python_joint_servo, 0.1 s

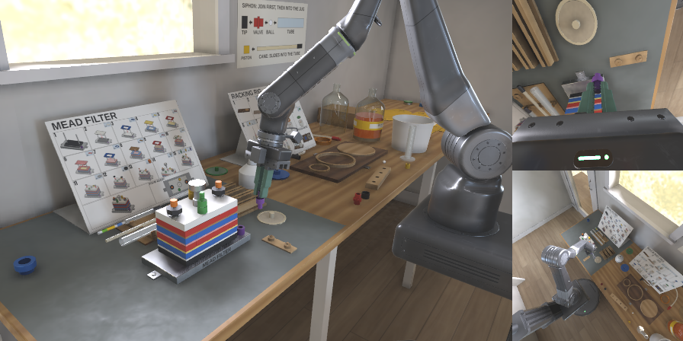R joints -35 39 95 14 39 -58, 471 252 116, 3 21 -98, -99 13 0, 10. Torso joints 445. Base. Camera -84 972 522, 58 -73 -36, -78 -63 3
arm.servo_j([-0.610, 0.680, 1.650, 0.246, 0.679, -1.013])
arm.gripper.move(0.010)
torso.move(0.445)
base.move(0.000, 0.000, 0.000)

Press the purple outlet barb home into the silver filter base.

arm.servo_j([-0.668, 0.761, 1.544, 0.268, 0.699, -1.073])
arm.gripper.move(0.000)
